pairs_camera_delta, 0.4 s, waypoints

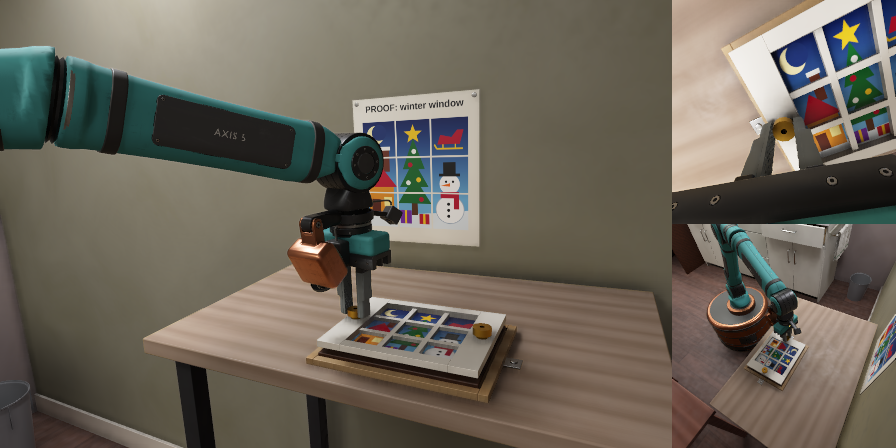R 30 128 744, 6 98 20, 76 9 -65, 23. Camera 326, -6 -98 -20

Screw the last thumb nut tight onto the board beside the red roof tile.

position x=+0 y=-1 z=+0 rotation rx=+0.1 ry=+1.7 rz=+0.4 grip=-10
